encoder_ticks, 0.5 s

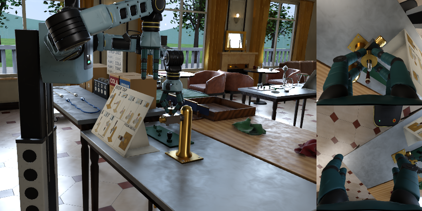R joints 122 76 -97 121 -71 106 137, 372 -302 419, 0 0 -100, 0 100 0, 112, tips 19 -66 131, 19 66 131, -19 66 131, -19 -66 131. L joints 89 10 -97 81 -90 82 -127, 474 -21 230, 0 0 -100, -95 32 0, 10, tips 19 12 130, 19 -14 130, -19 -14 130, -19 14 130. Torso joints 812. Base. Camera 364 -1348 544, 4 98 -22, 100 -3 4
3433,2908,943,3422,1243,3256,3612,112,19,-66,131,19,66,131,-19,66,131,-19,-66,131,3060,2162,941,2968,1022,2985,597,10,19,12,130,19,-14,130,-19,-14,130,-19,14,130,812,0,0,2048

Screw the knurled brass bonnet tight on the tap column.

3433,2908,943,3422,1243,3256,3612,112,19,-66,131,19,66,131,-19,66,131,-19,-66,131,3059,2164,944,2969,1022,2988,162,20,19,19,130,19,-20,131,-19,-20,131,-19,21,131,812,0,0,2048
